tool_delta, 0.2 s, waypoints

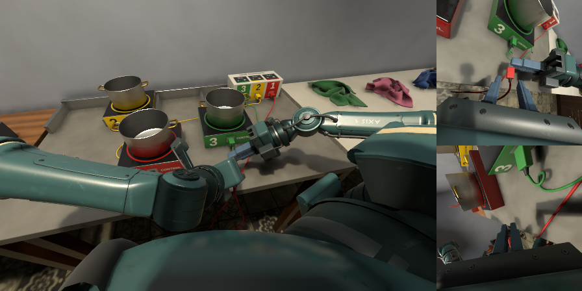R 43 362 305, -84 53 -9, 53 85 4, 7. L 23 338 238, 34 66 67, 84 -53 8, 34. Base. Head -31 46. Camera 442, 0 72 70, 100 0 0

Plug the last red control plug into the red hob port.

R501500504501500500493 L500500500 E501500
